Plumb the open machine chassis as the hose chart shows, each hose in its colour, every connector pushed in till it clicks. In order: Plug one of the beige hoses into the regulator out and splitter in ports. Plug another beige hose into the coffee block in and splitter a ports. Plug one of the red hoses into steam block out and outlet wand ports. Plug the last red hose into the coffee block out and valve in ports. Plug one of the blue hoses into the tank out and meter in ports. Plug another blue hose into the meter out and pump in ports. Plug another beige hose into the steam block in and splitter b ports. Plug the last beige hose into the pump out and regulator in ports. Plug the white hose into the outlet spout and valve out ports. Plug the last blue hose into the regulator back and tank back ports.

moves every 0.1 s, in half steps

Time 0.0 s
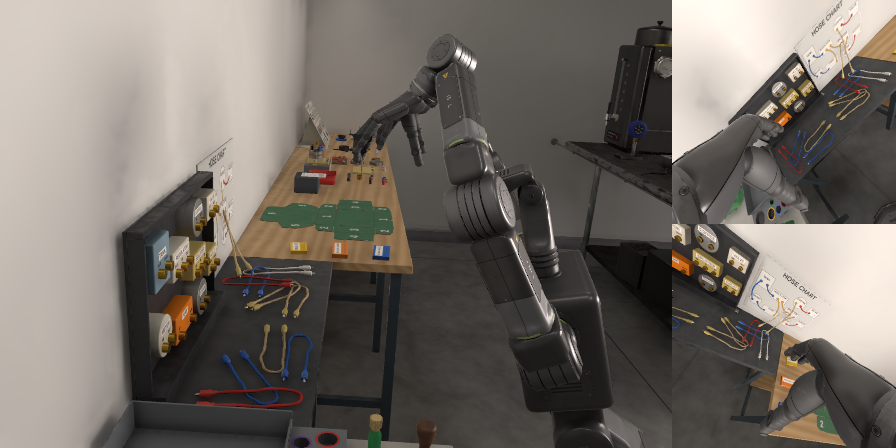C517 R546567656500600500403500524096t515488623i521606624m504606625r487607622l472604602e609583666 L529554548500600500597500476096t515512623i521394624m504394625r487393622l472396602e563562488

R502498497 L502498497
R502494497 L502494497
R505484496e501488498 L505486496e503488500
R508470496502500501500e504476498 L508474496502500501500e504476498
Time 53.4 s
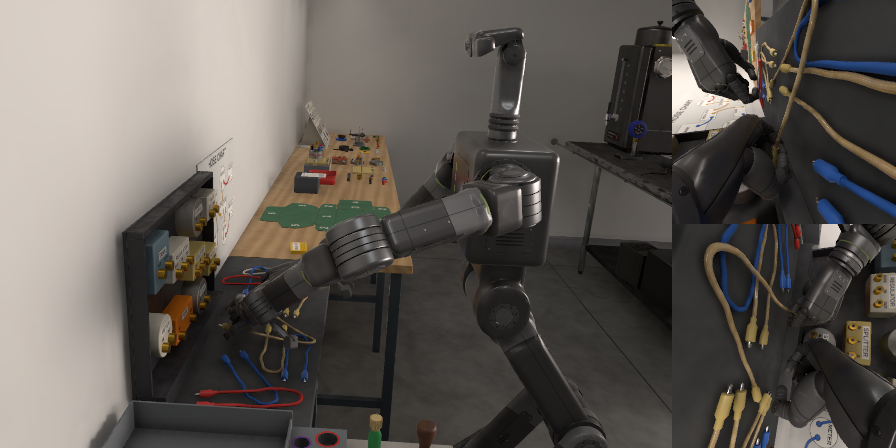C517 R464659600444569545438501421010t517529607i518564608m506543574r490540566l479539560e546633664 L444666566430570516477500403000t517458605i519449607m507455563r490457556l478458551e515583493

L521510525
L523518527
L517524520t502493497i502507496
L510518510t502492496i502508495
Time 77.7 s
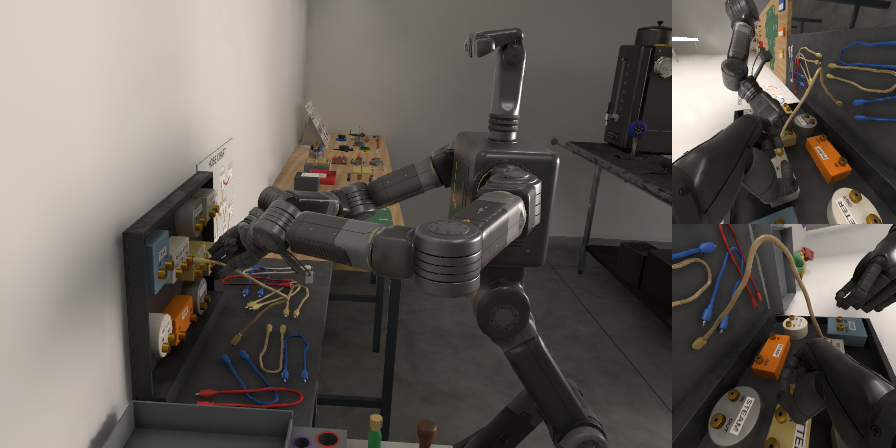C517 R437629565428570502498500400000t517541606i519550607m506545562r490544555l478542550e517605649 L450610528425564515481500402013t518473606i517433608m506456574r490460566l479461559e545572458

Rt500500499i501500500m500501498l500501499
Rm500499502r500499502l501499502
Rm500499505r500498504l501498504
Rm500499505r500498504l501498504
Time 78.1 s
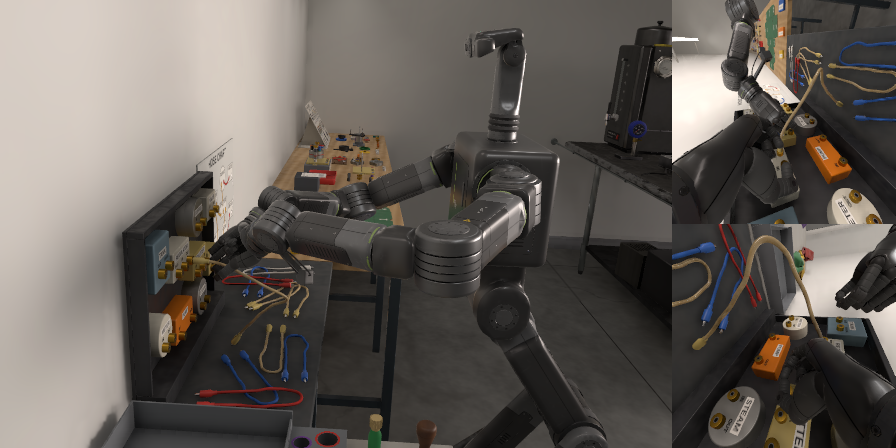C517 R437629565428570502498500400000t517539605i520551607m506545563r490543556l478542551e517605649 L451610528425564515481500402013t518473606i517433608m506456574r490460566l479461559e545572458

R503500502m500499504l500499501 L503498502
R510514503500502497500t500498500i499503500m500499504r500500502l500500502 L510508503
R516530502499506492500t500492503i498509501m500500506r500498503l500500502 L518518503
R519534501496512482500t500489501i498513501m500500506r500499506l501499506 L526528505
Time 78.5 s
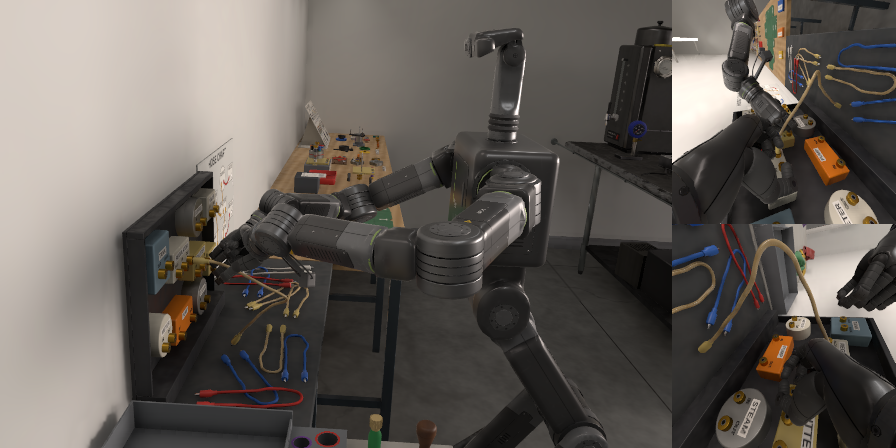C517 R438632565430572503496500400000t517537606i519555608m506544569r490541560l478541554e518607649 L452612528425564515481500402013t518473606i517433608m506456574r490460566l479461559e546573457

R517530500493518475500i498511500m500500505r500499505 L532536504502498501500
R513528502491520471500i499506500r500500504 L538544506506498502500
R512524501491522471500 L541550505508496503500
R510520503489522472500t501500500i500499500l500500501 L544552505506496505500
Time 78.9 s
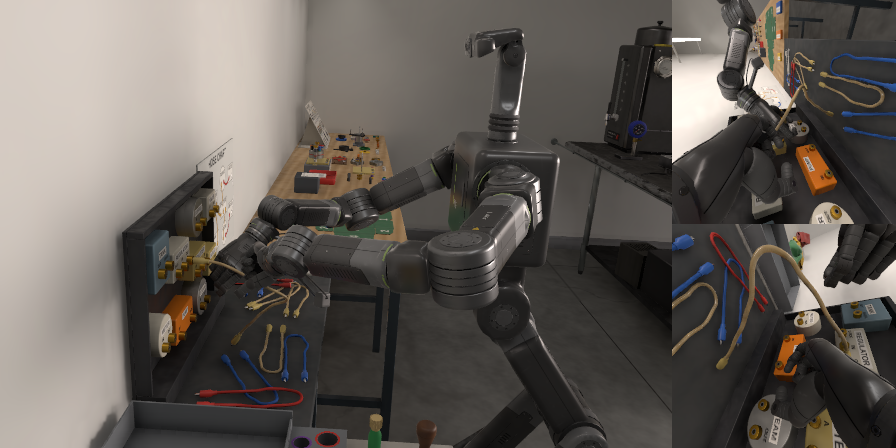C517 R442639565446584507482497402011t517528606i518566608m506544574r490540565l479539559e519609645 L459621529423562516482503402013t518473606i517433608m506456574r490460566l479461559e552576455

R510520503489520472500t501501500 L544552505508494506500
R509522504487520470500 L544552508509494504500
R510520503484520471500 L542552507509494504500
R511522506483522473500 L542552507511494506500
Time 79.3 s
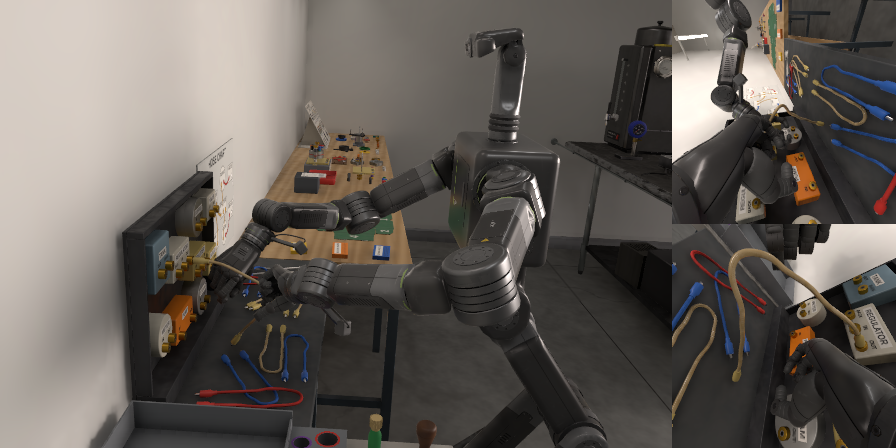C517 R444644566466594505467493406010t518529606i518565608m506544574r490540566l479539560e520610642 L467633530421559516486508401013t518473606i517433608m506456574r490460566l479461559e558581452

R510520503483520473500 L544552505510494507500
R510520503482520474500 L545552506510494507500
R510522503482520474500 L542552507508494506500
R509524504481520476500 L544554508506494505500
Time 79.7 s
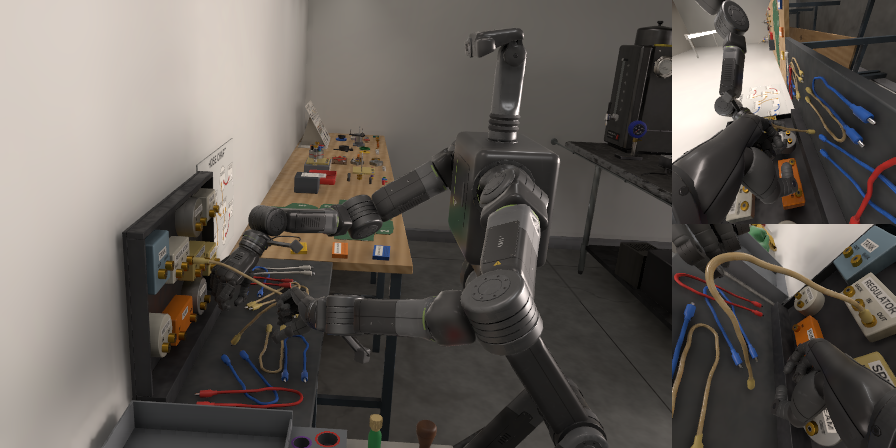C517 R447650566485599497451489413010t518529606i518565608m506544574r490540566l479539560e521613641 L476644530417554517490515402013t518473606i517433608m506456574r490460566l479461559e567592452

R509526504478518476500 L542554507506494505500
R510530507477518478500 L539548504505496504500
R507532508478518479500 L536544502503498502500
R503528502484514485500 L529534504
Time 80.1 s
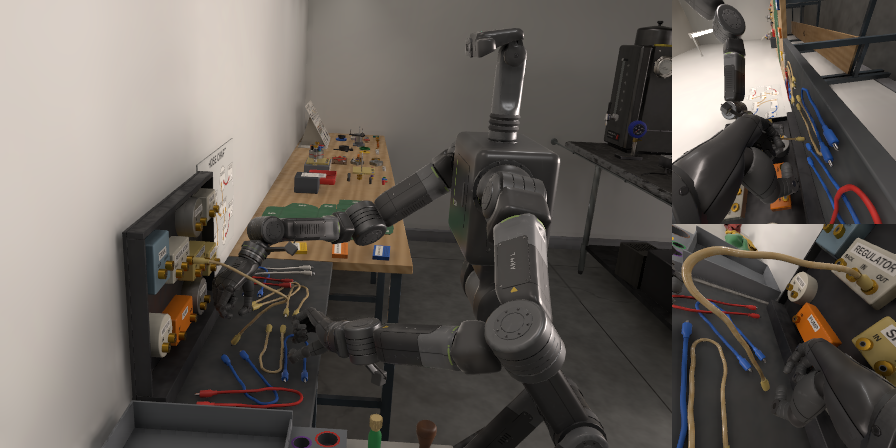C517 R449656566500598482438486422010t518529606i518565608m506544574r490540566l479539560e524617641 L483654531416551516492518402013t518473606i517433608m506456574r490460566l479461559e578604455

R498522496492508491500 L522526504
R498514496 L513514502
R500504500498500499500 L506504502
R502498501
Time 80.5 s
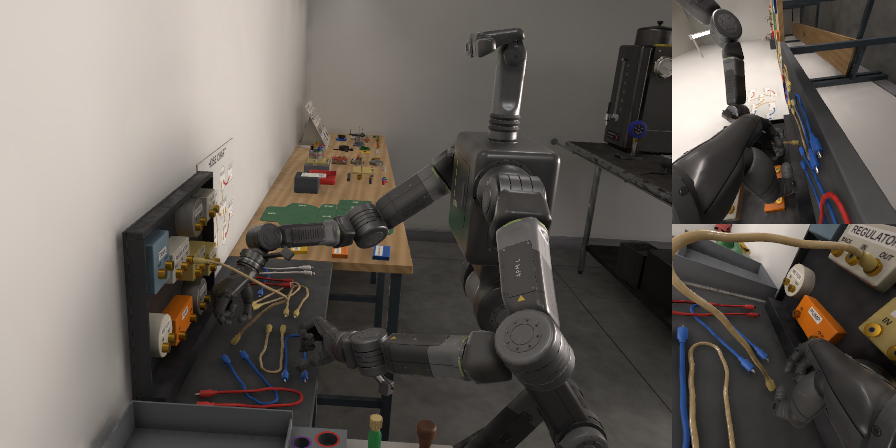C517 R449659565503597478435485425010t518529606i518565608m506544574r490540566l479539560e525618639 L486658531416551516493519402013t518473606i517433608m506456574r490460566l479461559e581607456

hold
hold
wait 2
R499498502
hold
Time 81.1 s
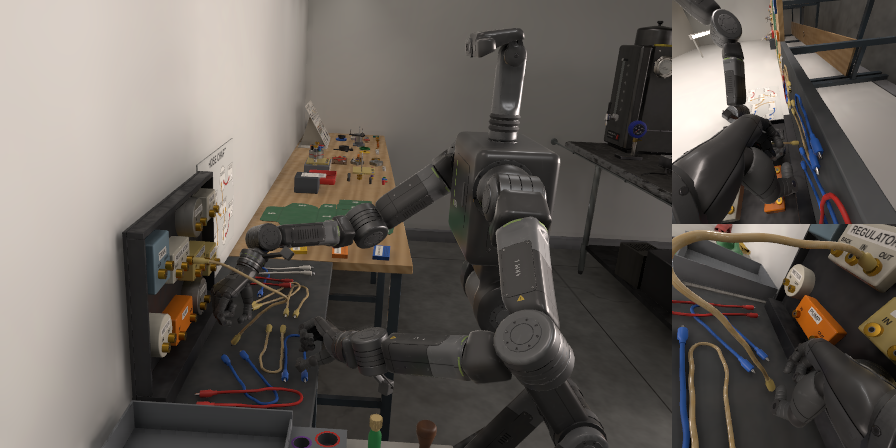C517 R448659565503597478435485425010t518529606i518565608m506544574r490540566l479539560e525618639 L486658531416551516493519402013t518473606i517433608m506456574r490460566l479461559e581607456

hold
hold
R508508496500498503500
R513520490
R515522486500498503500
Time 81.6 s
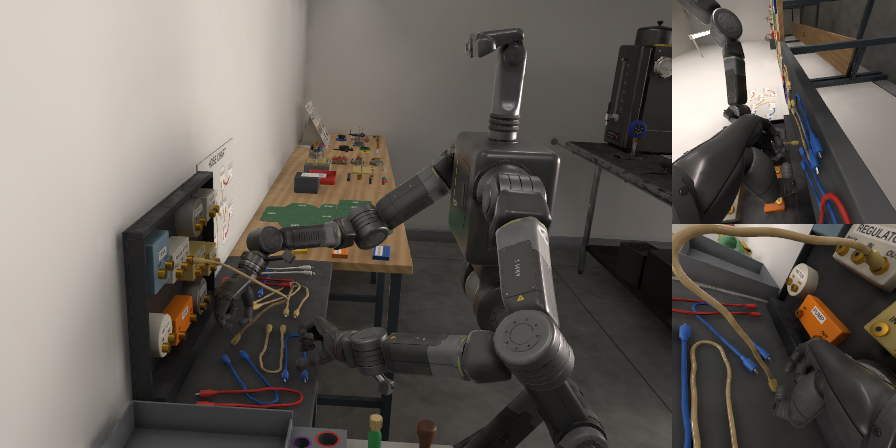C517 R449662564503598478436485425010t518529606i518565608m506544574r490540566l479539560e525619638 L486658531416551516493519402013t518473606i517433608m506456574r490460566l479461559e581607456

R514514488
R513508492500498500500
R509506494500498500500
hold
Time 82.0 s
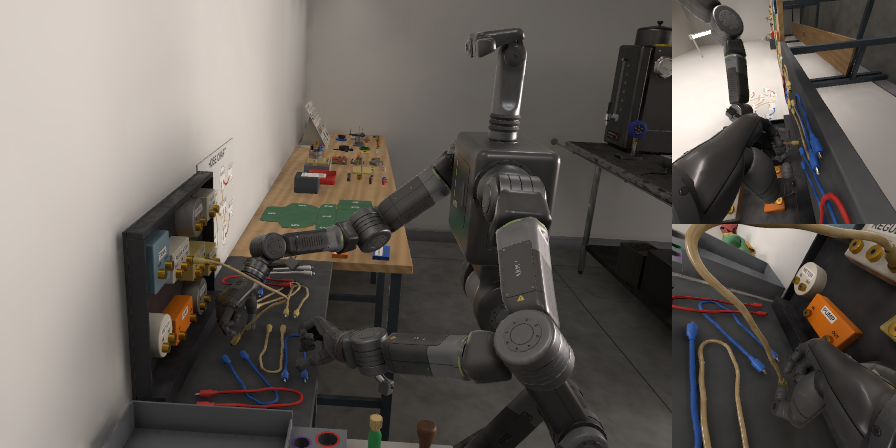C517 R452664561502598478437485424010t518529606i518565608m506544574r490540566l479539560e527620637 L486658531416551516493519402013t518473606i517433608m506456574r490460566l479461559e581607456

R503500500
hold
hold
R502498501
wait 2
Rt500504500i501495500
hold
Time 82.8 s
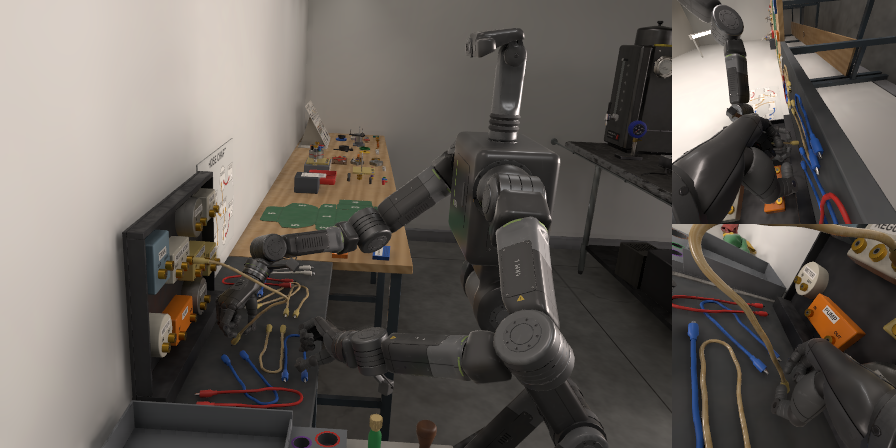C517 R452665561502598479437485424007t518531606i518562608m506544574r490540566l479539560e527621637 L486658531416551516493519402013t518473606i517433608m506456574r490460566l479461559e581607456

Ri501495500
Rt500502500i500495500
Rt500502500i500495500
R502498501t500502500i500495500
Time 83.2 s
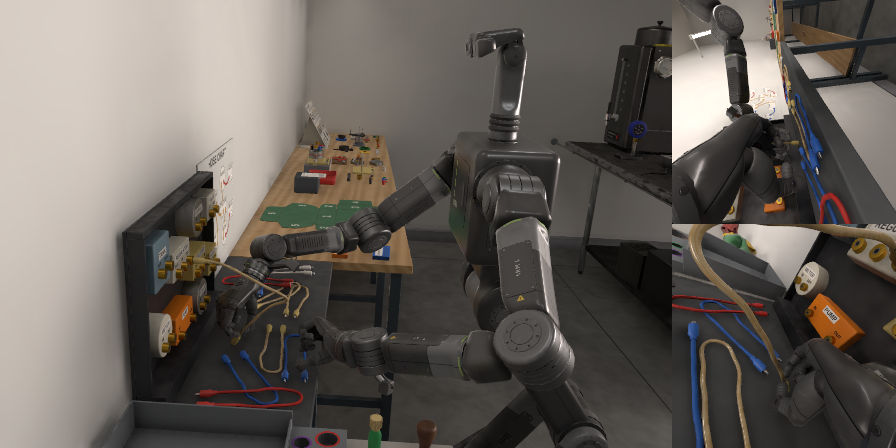C517 R452665561502598479437485424000t518534606i519556608m507544574r490540566l479539560e527621637 L486658531416551516493519402013t518473606i517433608m506456574r490460566l479461559e581607456

Rt500503500i501495500
Rt500499500i500499500
Rt500505497i501494496m500500499r500500499l500500499
Rt501512493i502488492m500500497r500500497l500500497
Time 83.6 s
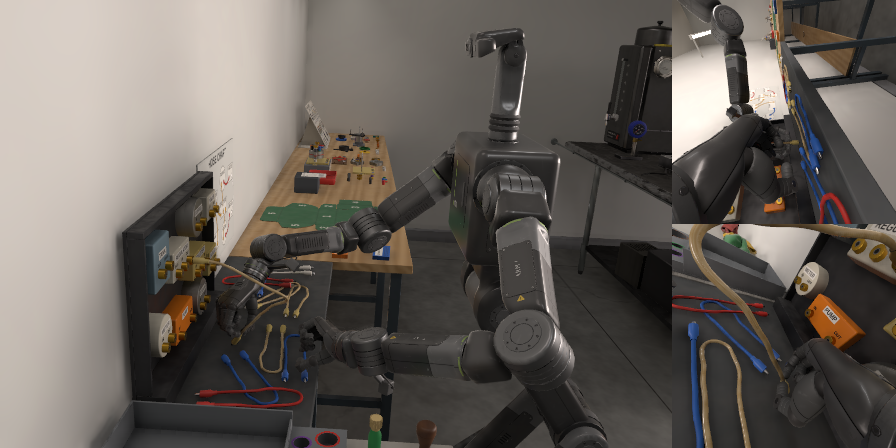C517 R452665561502598479437485424000t518535606i519554608m507544573r490540565l479539559e527621637 L486658531416551516493519402013t518473606i517433608m506456574r490460566l479461559e581607456

Rt502516491i503485490l501500497
Rm500500497r500500497
Rt502516491m500500497r500500497l501501498
Ri503484489m500500497l500500498
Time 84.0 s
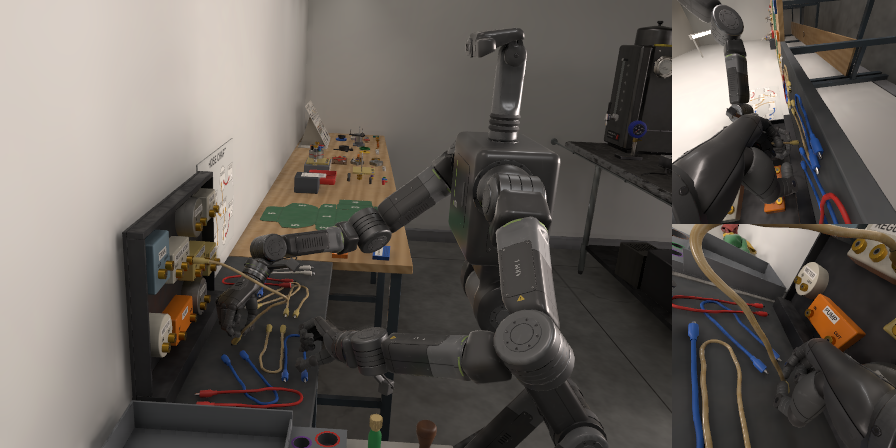C517 R452664561502598478437485424000t518535607i519554609m507544569r490540561l479540556e527621637 L486658531416551516493519402013t518473606i517433608m506456574r490460566l479461559e581607456

Rm500500497r500500497l500500498
Rm500500497l500500498
Rt501513493i502488492m500500497r500501497l500501498
Rt501508496i502492495m500500497l500501498
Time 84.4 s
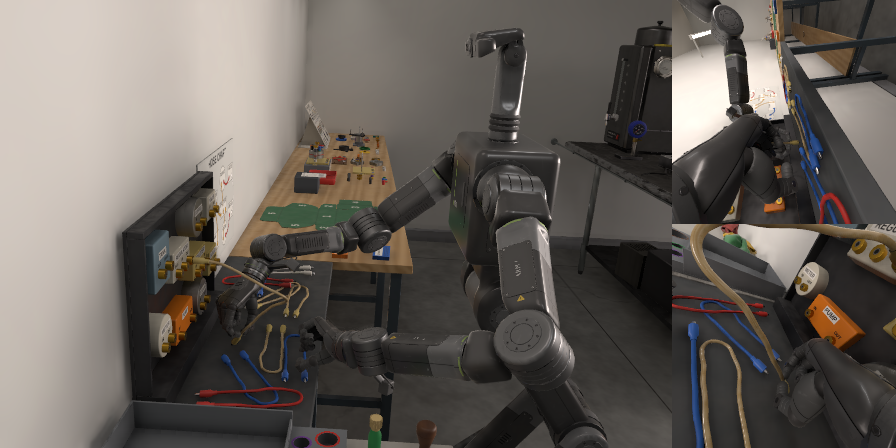C517 R452664561502598479437485424000t518535607i520554609m507544565r490541558l479541553e527621637 L486658531416551516493519402013t518473606i517433608m506456574r490460566l479461559e581607456

Rm500500497l500501498
Rm500501498r499501499
R503500502i499492495l500501499
hold
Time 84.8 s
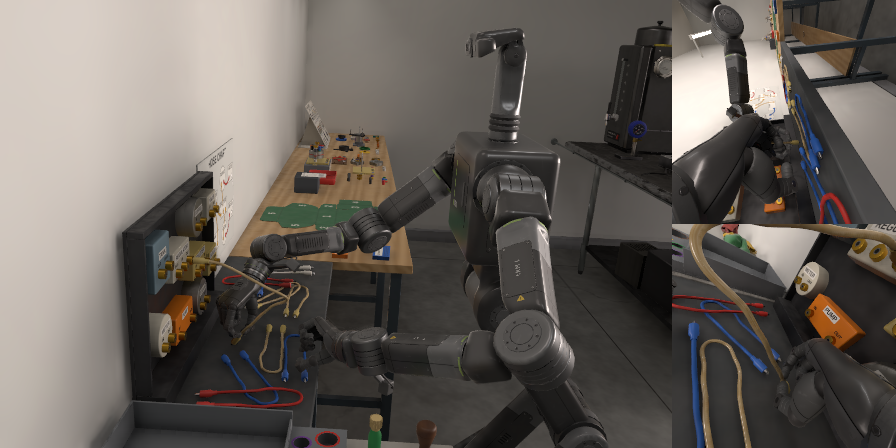C517 R452665561502598479437485424000t517535607i519554609m507545563r490542557l478542551e527621637 L486658531416551516493519402013t518473606i517433608m506456574r490460566l479461559e581607456

Rt501508496r500501499
hold
Rt501510495i502491494r500501499
hold
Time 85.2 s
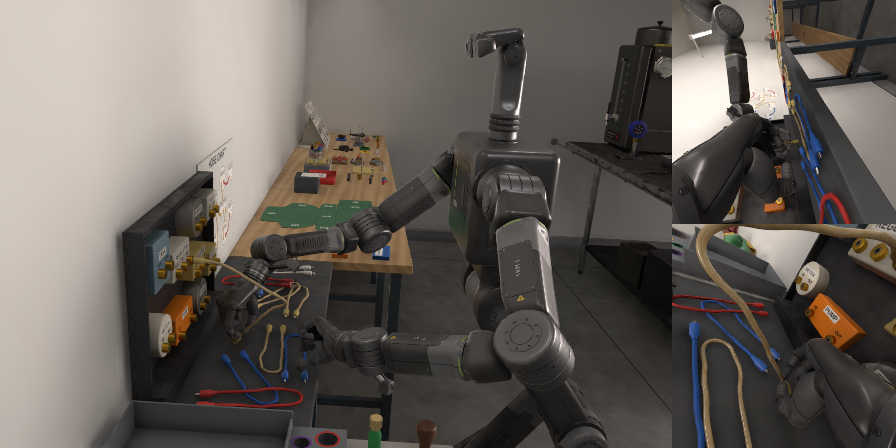C517 R452665561502598479437485424000t517535607i519554609m507545563r490543556l478542551e527621637 L486658531416551516493519402013t518473606i517433608m506456574r490460566l479461559e581607456

Ri502490494
hold
Rt501511494
Ri501489493
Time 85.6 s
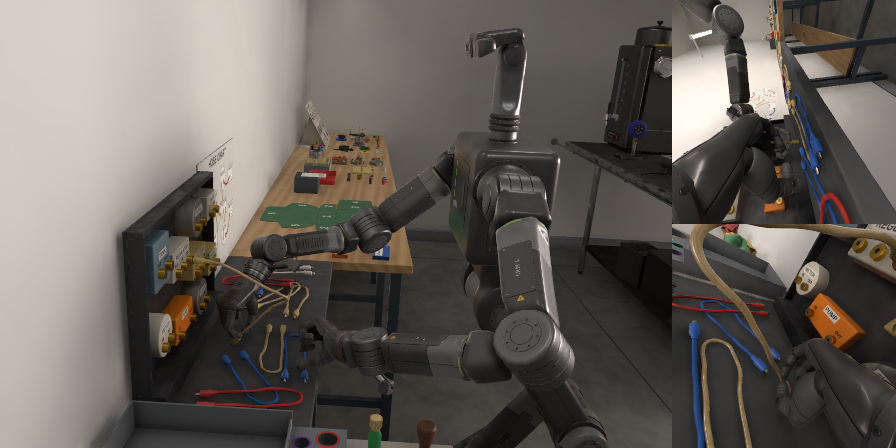C517 R452665561502598479437485424000t517535607i521553609m507545563r490543556l478542551e527621637 L486658531416551516493519402013t518473606i517433608m506456574r490460566l479461559e581607456

Rt501511494
R494490508502498501500 L496494502
R486480519503496502500t502512493 L489486502
R481472526508494509500t502513493i503488492 L482480501
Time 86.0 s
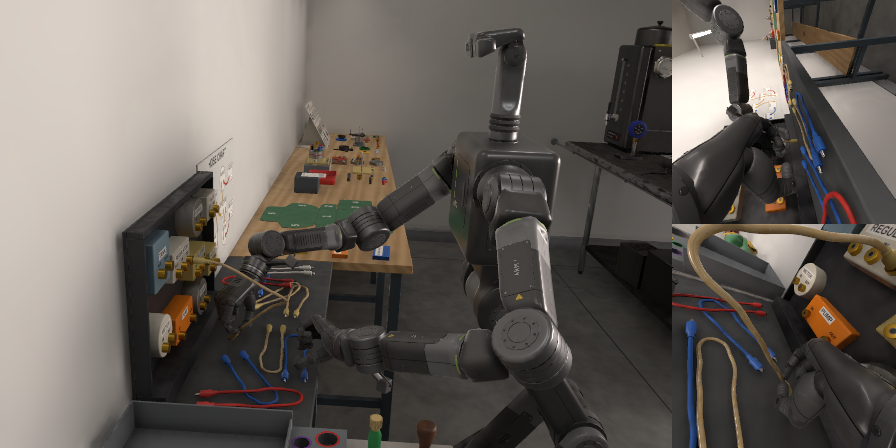C517 R450662563501598480439485422000t517535607i519554609m507545563r490543556l478542551e526620638 L485656531416551516493519402013t518473606i517433608m506456574r490460566l479461559e580607456

R481472526515488516500 L476476499
R483470520521484523500 L470474500497502498500
R485470516522482524500i503487491 L466468499495504496500
R489470512522480524500t502514492 L460464497494504495500
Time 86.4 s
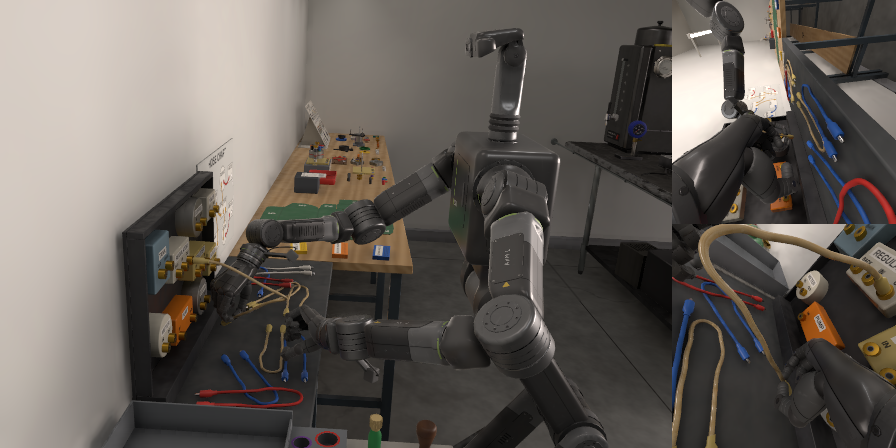C517 R446657568487599494450488414000t517535607i519554609m507545563r490543556l478542551e523616640 L478651531417553517491517402013t518473606i517433608m506456574r490460566l479461559e572601454

R492472511521480525500 L458462499492506494500
R496472509518482526500t502515492i503486491 L458462499489506494500
R498472509517482527500 L458460499489508494500
R500470503516480529500i503486490 L457460498489508494500e448444504
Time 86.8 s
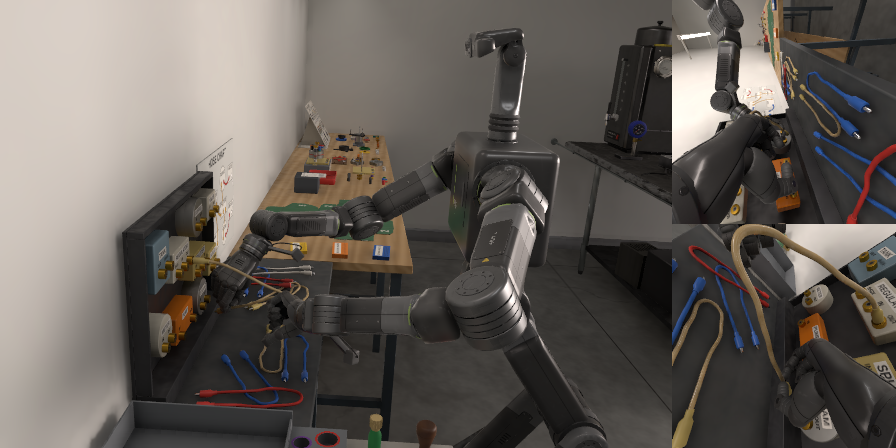C517 R444651569469595504464492407000t517535607i519554609m507545563r490543556l478542551e522614643 L469644530420558517487510401013t518473606i517433608m506456574r490460566l479461559e560590453

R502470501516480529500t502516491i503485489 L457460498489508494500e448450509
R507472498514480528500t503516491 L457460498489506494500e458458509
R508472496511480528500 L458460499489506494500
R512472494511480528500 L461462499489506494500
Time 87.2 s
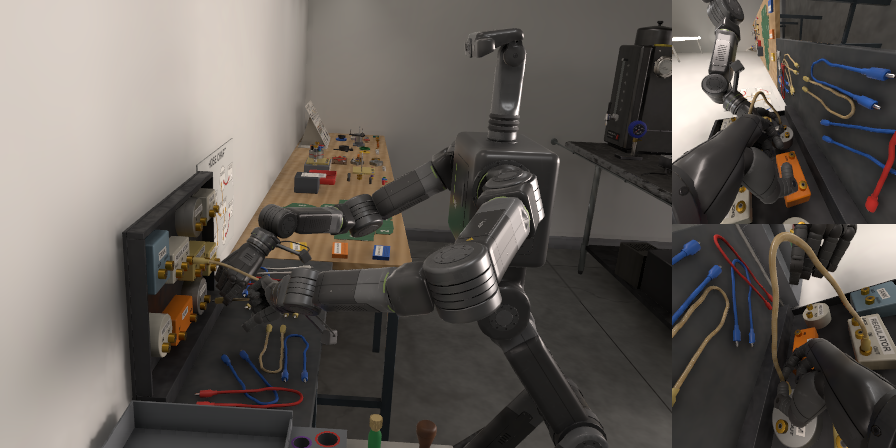C517 R444646569449586507479496402000t517535607i519554609m507545563r490543556l478542551e522613647 L460637529423562516483503402013t518473606i517433608m506456574r490460566l479461559e551581455

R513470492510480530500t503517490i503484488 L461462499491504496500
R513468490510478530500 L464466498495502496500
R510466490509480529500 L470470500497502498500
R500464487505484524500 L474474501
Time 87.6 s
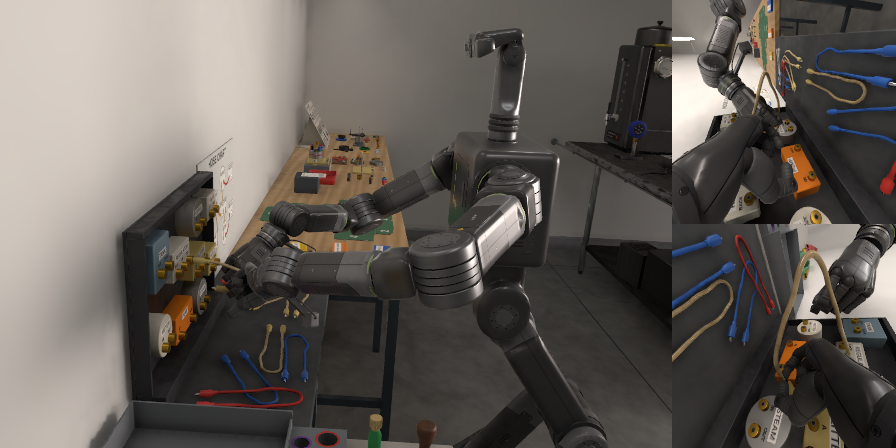C517 R445639566432573504494500400000t517536606i519553608m507545563r490543556l478542551e522613650 L453631529425565515481500402013t518473606i517433608m506456574r490460566l479461559e545577458

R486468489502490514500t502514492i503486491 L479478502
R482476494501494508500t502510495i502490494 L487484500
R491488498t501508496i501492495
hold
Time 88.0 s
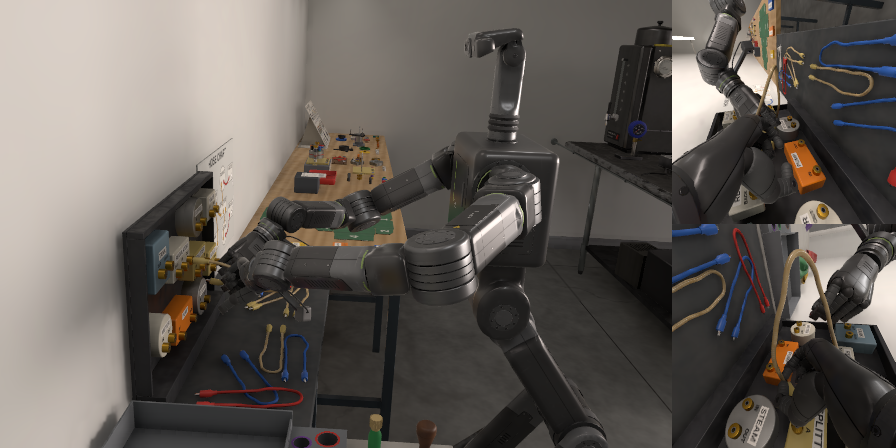C517 R442635564428570502498500400000t517536607i519553609m507545563r490543556l478542551e521611650 L450628528425565515481500402013t518473606i517433608m506456574r490460566l479461559e543576459

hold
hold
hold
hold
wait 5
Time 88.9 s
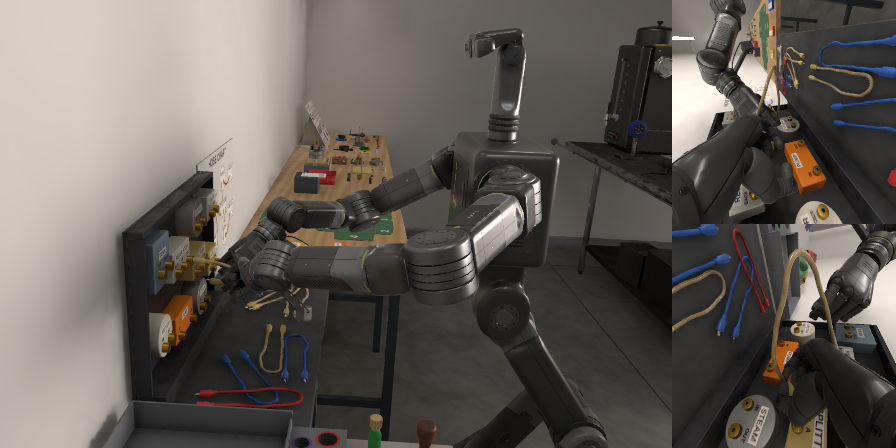C517 R442635565428570502498500400000t517536607i519553609m507545563r490543556l478542551e521611650 L450628528425564515481500402013t518473606i517433608m506456574r490460566l479461559e544576459

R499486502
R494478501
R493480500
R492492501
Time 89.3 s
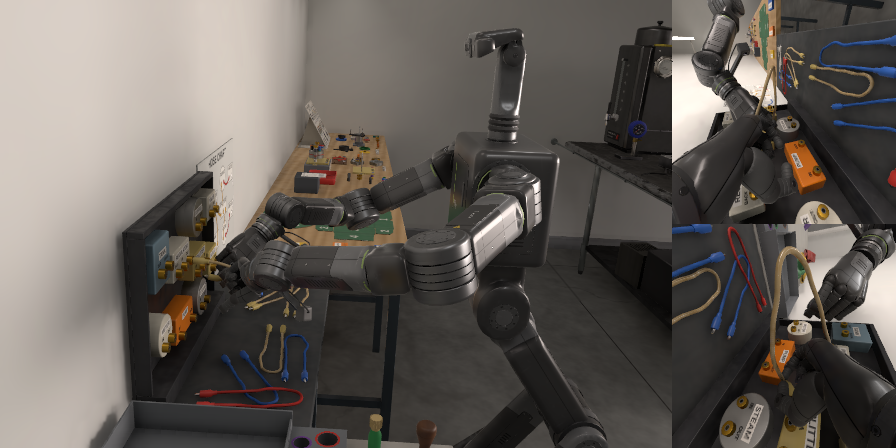C517 R441633564428570502498500400000t517536607i519553609m507545563r490543556l478542551e520609649 L450628528425564515481500402013t518473606i517433608m506456574r490460566l479461559e544576459

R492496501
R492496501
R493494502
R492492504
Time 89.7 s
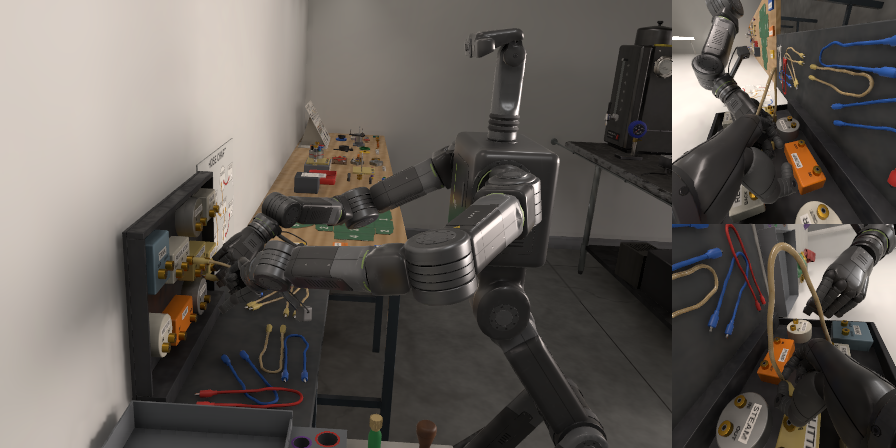C517 R439632564428570502498500400000t517536606i519553608m507545563r490543556l478542551e519609648 L450628528425564515481500402013t518473606i517433608m506456574r490460566l479461559e544576459

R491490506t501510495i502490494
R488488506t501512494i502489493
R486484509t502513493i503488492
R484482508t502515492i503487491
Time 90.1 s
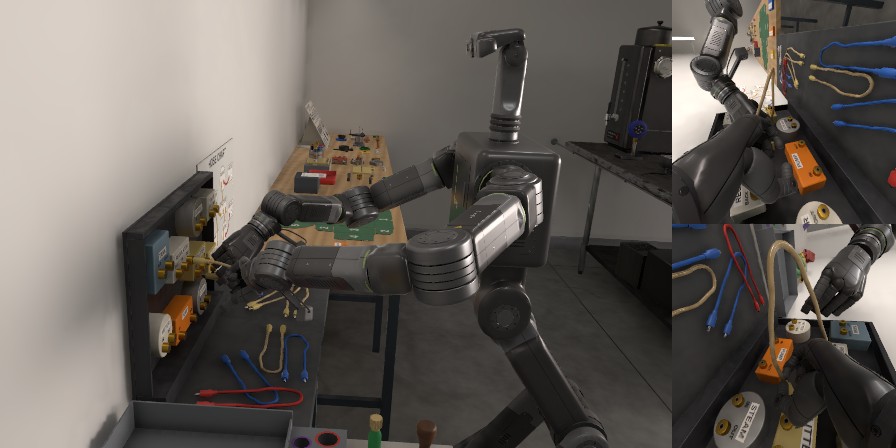C517 R439631564429570501498500400000t518536606i519552608m507545563r490543556l478542551e518608648 L451628528425564515481500402013t518473606i517433608m506456574r490460566l479461559e543576459

R484484508t502516492i503485491
Rt502517491i504485490
hold
hold
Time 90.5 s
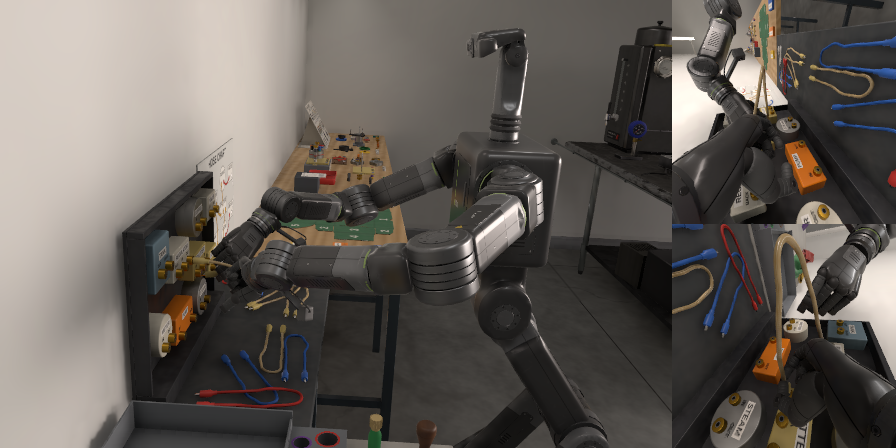C517 R439629564429570501498500400000t518536605i519552607m507545563r490543556l478542551e518607648 L451628528425564515481500402013t518473606i517433608m506456574r490460566l479461559e543576459

R498498506
R509498502
R510506497
R509510494
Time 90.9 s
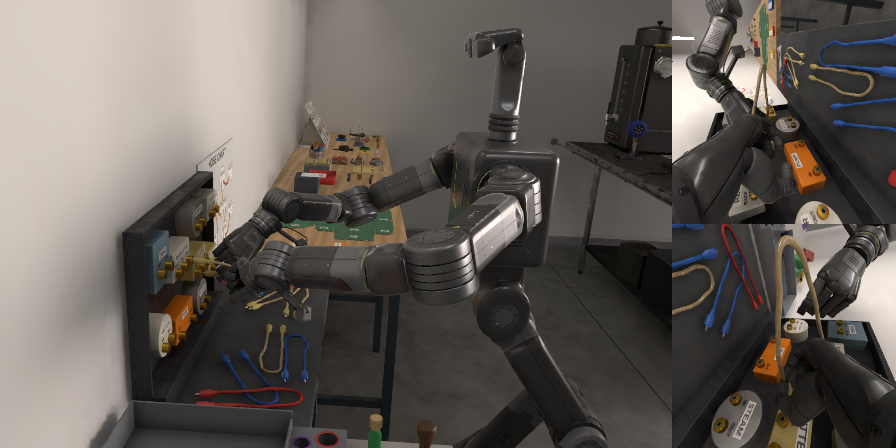C517 R439630564428570502498500400000t518536606i519552608m507545563r490543556l478542551e518608649 L450629529425565515481500402013t518473606i517433608m506456574r490460566l479461559e543576459

R502506497499500502500t501513494i503488493
R498500499t500508497i501492496
R495496504i502492495
R491494506t501510495i502491494
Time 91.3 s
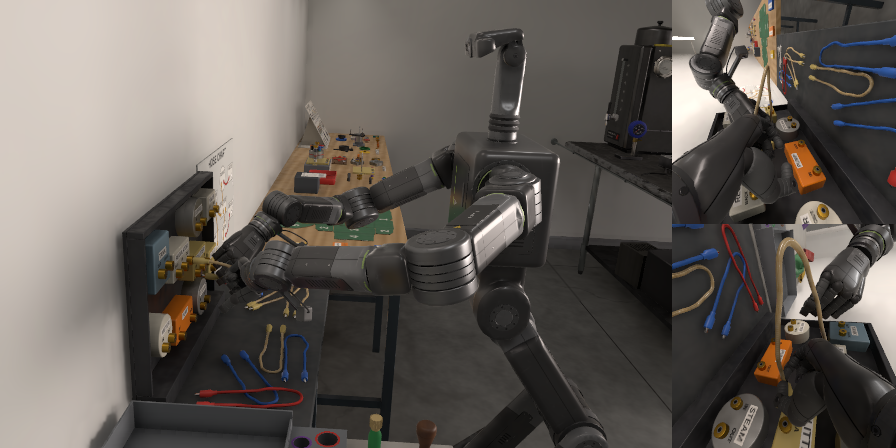C517 R439631563428569501498500400000t518536606i519552609m507545563r490543556l478542551e519608648 L451628528425564515481500402013t518473606i517433608m506456574r490460566l479461559e544576459

R488494509500502500500t501512494i502489493
R488494509t501513494i501488492
R487492510t501514493i502487491
R483490512t501515493i503486491
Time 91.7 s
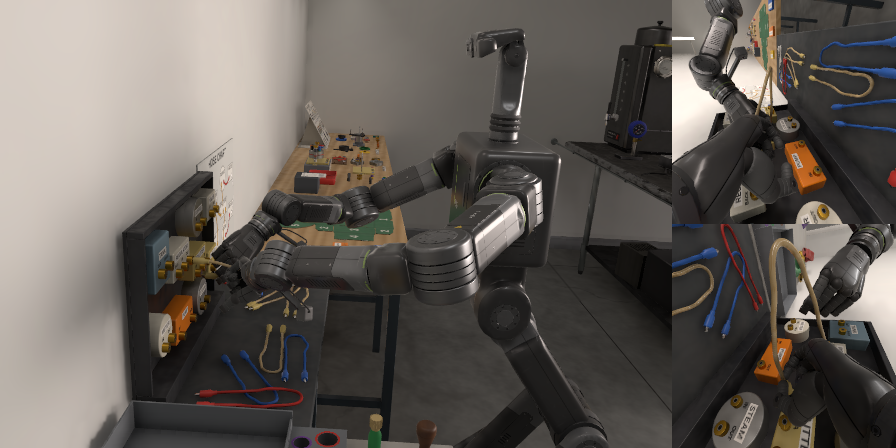C517 R439631564428570502497500400000t518536606i519552608m507545563r490543556l478542551e519608648 L451628528425564515481500402013t518473606i517433608m506456574r490460566l479461559e543576459

hold
Rt501516492
Rt501515493 L498500503
Rt500512495i502489493m500500501r500500501
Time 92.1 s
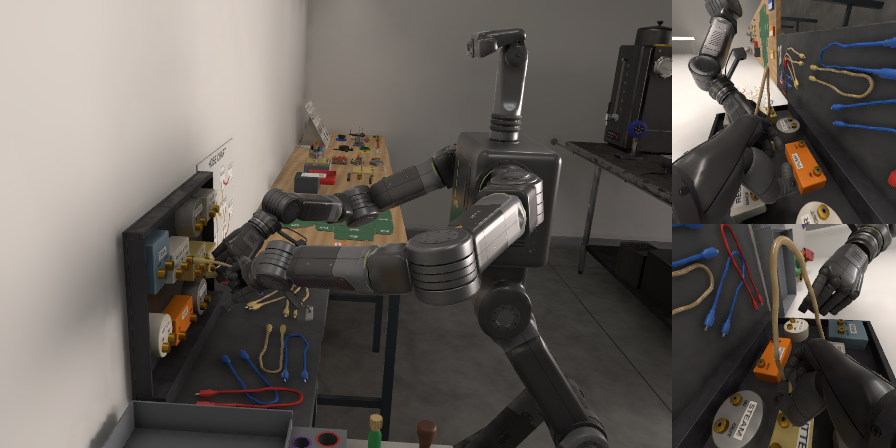C517 R439630564428570502497500400000t519537605i519552608m507545563r490543556l478542551e518608648 L451628529425564515481500402013t518473606i517433608m506456574r490460566l479461559e543576459

hold
hold
R499498504t500513494i502488492m500500501l501499501
R509500502
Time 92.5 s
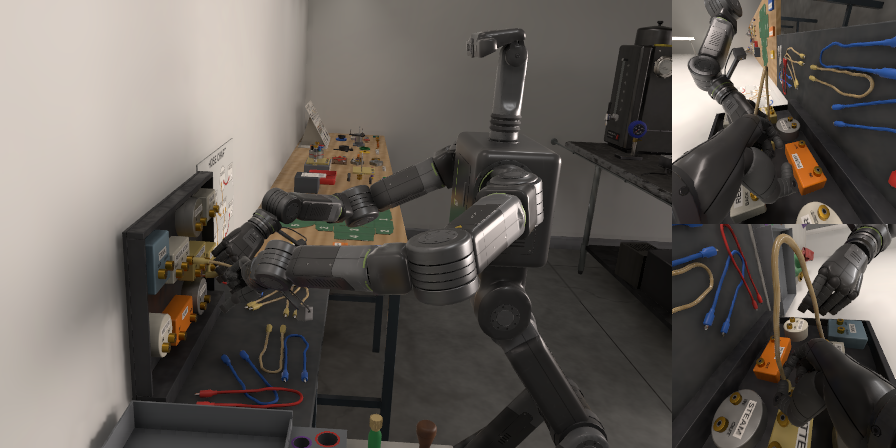C517 R439630565428569502497500400000t519537605i520552608m507545564r490543557l478542551e518608648 L451628529425564515481500402013t518473606i517433608m506456574r490460566l479461559e543576459

R510502503t500514494i502486491
R510500507i503487491m500500499
R504496508t500509496i502490494r500501499l500501499
R499496504t500507497i502492495
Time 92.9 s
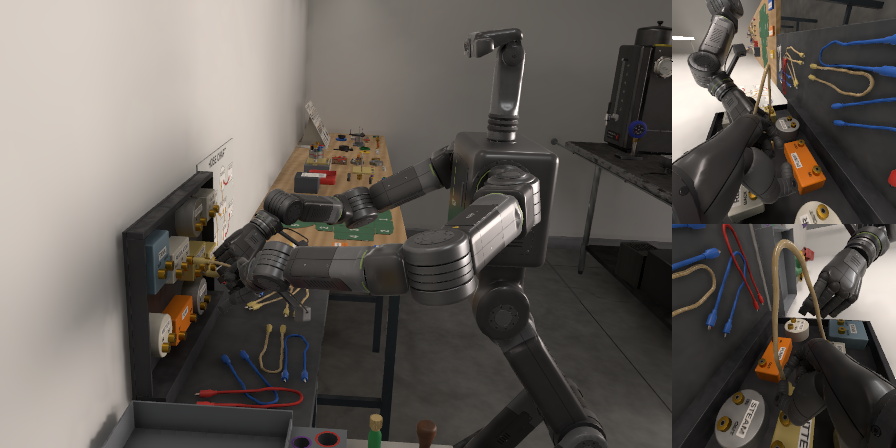C517 R440630565428569502497500400000t518537606i519553609m507545564r490543557l479541552e519609650 L450629529425565515481500402013t518473606i517433608m506456574r490460566l479461559e543576459

R493496502m500500499
R492496501
R492496501500500503500i497493495
R493496502t499504498i495496497m500500501
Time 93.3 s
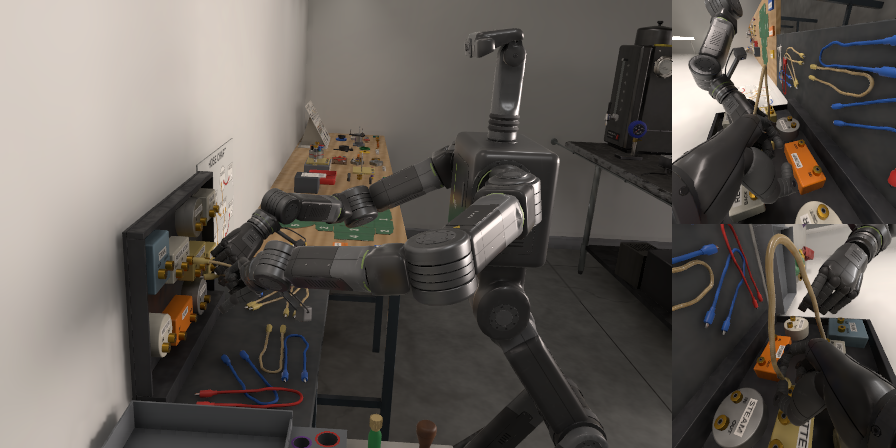C517 R438630565428569502497500400000t519537606i524552609m507545563r490543556l478542551e519608649 L450628528425564515481500402013t518473606i517433608m506456574r490460566l479461559e543576459

R496494502t499504499m500500502r500499502l500499502
R496492502t500504498i499494496m500499503
Rt501505498i501493496
Rt501506498
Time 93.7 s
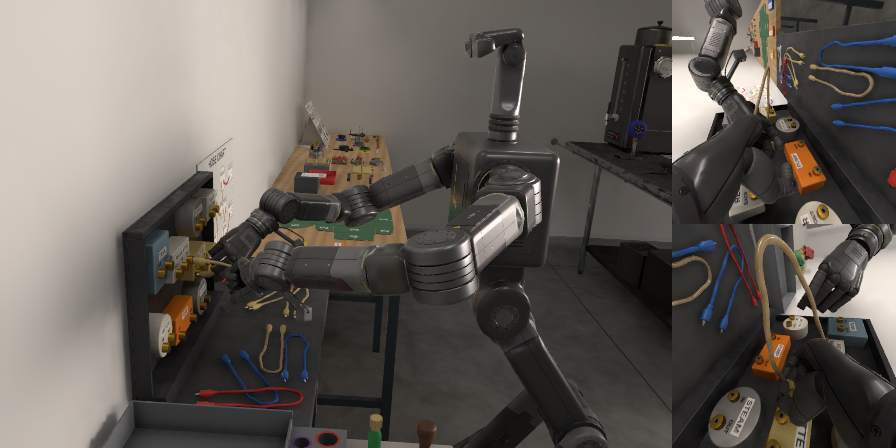C517 R437629565427569502497500400000t517537606i520553609m507544565r490542558l478541553e518607648 L451628528425564515481500402013t518473606i517433608m506456574r490460566l479461559e543576459

Rt501506497i501492495
Rt502507497i502491495
Ri502491494r500500501l501500501
R506498502t501508496i500491494m500500501
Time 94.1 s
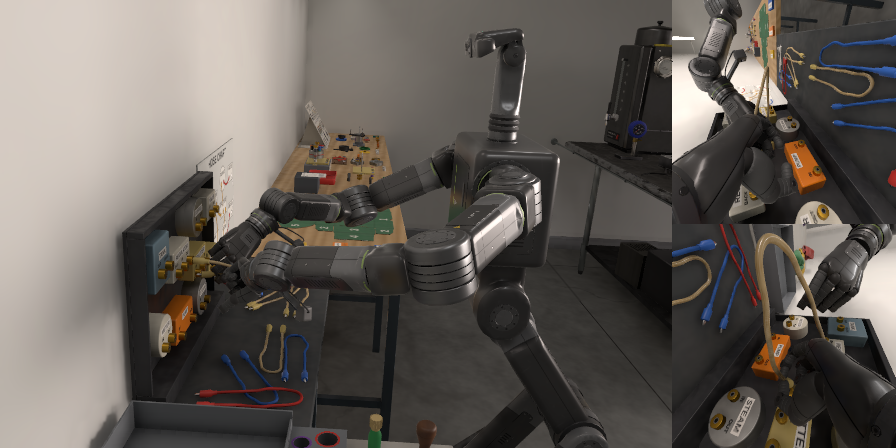C517 R437629565427569502497500400000t518538606i523552608m507544566r490542559l478541553e518607648 L450628529425564515481500402013t518473606i517433608m506456574r490460566l479461559e543576459

R519498501t501506498i497494496e501500508
R526498502t500503499i496496498
R524498501i498495497r500499500
R520514500500500497500t501504498
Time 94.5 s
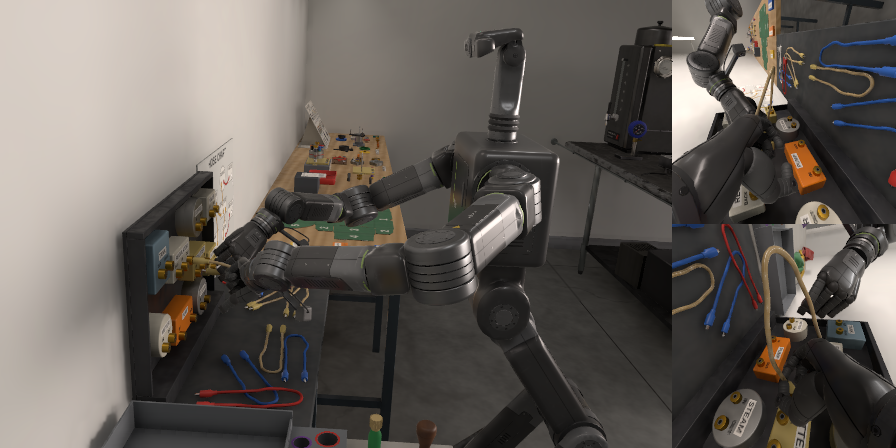C517 R440629565427568502497500400000t517537606i519553609m507544567r490542559l479541554e519608650 L450628529425564515481500402013t518473606i517433608m506456574r490460566l479461559e543576459

R516538499t501506498i501494496
R512542501i501493495m500501499r500500499l500500499
R507524500t501507497m500501498r500501498
R503502502500498500500t502507497i502492495l500500498
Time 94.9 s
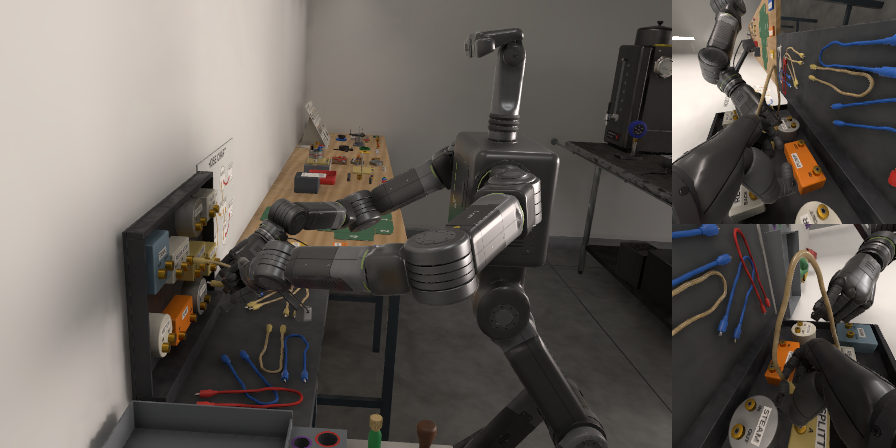C517 R443636565428569502497500400000t517537606i519553609m507545566r490542558l478541553e521611650 L450628529425564515481500402013t518473606i517433608m506456574r490460566l479461559e543576459

Rm500500498r499501498
Rl500501499
Ri496494496
Rt500504499i495497498l500500501
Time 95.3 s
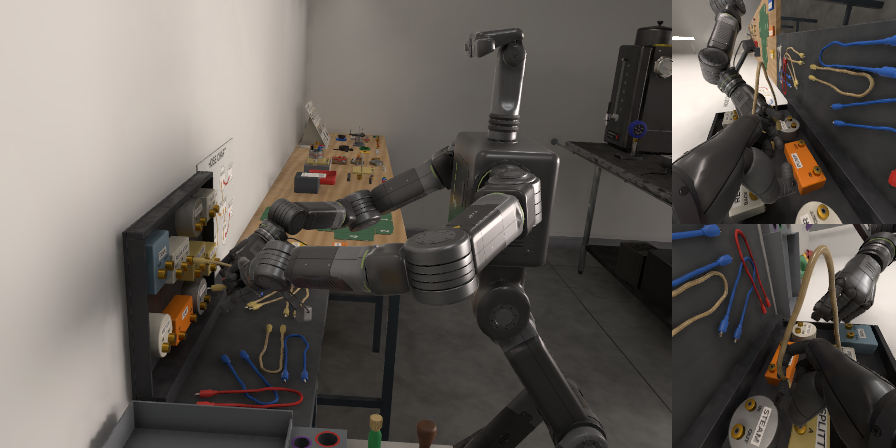C517 R443636565428570502498500400000t518537606i524552609m507545564r490543557l478542551e521611651 L450628529425564515481500402013t518473606i517433608m506456574r490460566l479461559e543576459

Ri496496497m500500502r500499502
Rt501505498i500494496l501499502
Ri501493495l501499501
Rt502506497i502492495l501500500
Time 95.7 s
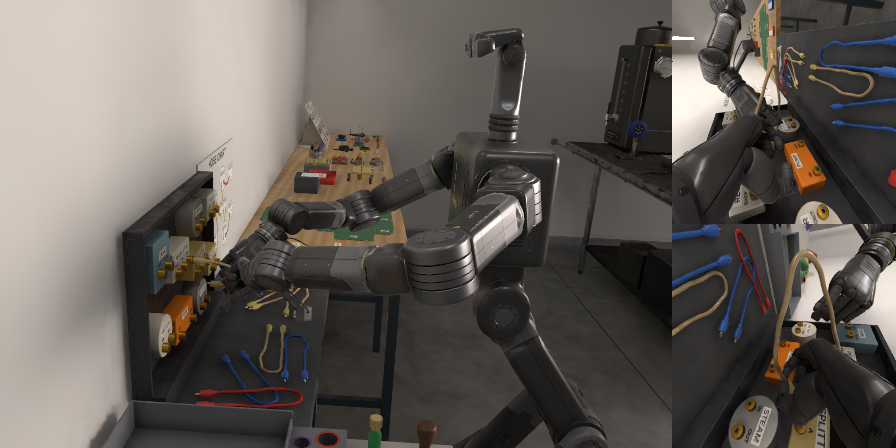C517 R443636565428570502498500400000t517537606i519553609m507545565r490542559l478541553e521611651 L450628529425564515481500402013t518473606i517433608m506456574r490460566l479461559e543576459

Rt502507497m500500499r500501499
Rt502508496i501491494m500500498r500501498l500501499
Rl500501498
Rr500501498
